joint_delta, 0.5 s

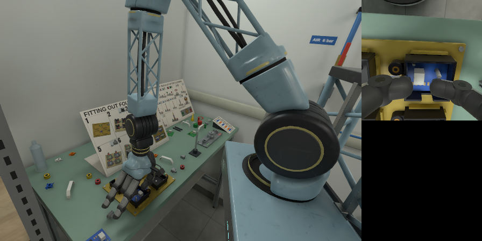R joints 22 39 5 140 21 1 -103, 448 -103 40, 3 5 -100, 44 90 6, 19, tips 0 -23 157, 30 122 159, 0 20 160, -30 121 160. Torso joints 634. Base. Camera 250 362 584, 12 -89 -43, -98 -17 8

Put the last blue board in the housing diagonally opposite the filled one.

R452447506511513533535505t500498500i500503497m500503500r500504496 B500500500
